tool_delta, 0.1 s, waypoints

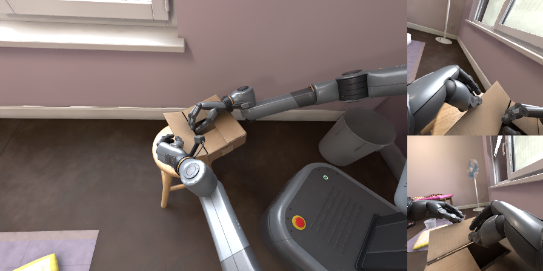R 2 567 419, -48 57 -67, -87 -37 31, 3, tips 17 37 124, 24 56 124, 6 57 125, -13 57 121. L -71 555 358, 11 56 82, 99 -6 -9, 3, tips 18 -37 124, 24 -57 125, 6 -56 124, -13 -57 121. Camera 970, 5 83 56, 100 -5 0

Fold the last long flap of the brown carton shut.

R501500500500500500499t500500500i500500500m500500499r500501500 L497500501500500500501t500500500i500499500m500501500r500499500
